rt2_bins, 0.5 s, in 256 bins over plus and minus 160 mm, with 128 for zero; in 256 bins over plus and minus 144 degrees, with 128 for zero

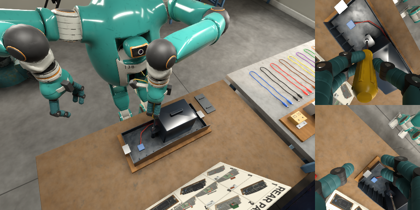R 337 -316 295, 0 0 -100, -70 72 0, 40, tips 0 -29 145, 12 28 147, -12 28 146. L 450 -68 266, 1 -2 -100, -77 64 -2, 12, tips 0 15 144, 12 -11 145, -12 -17 146. Base. Camera 704 -227 742, -46 31 -83, 47 88 6

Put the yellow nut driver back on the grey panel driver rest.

0 128 128 128 128 128 128 174 128 128 128 128 128 128 128 128 128 124 127 152 128 128 140 255 128 130 130 128 126 129 128 127 129 128 128 128
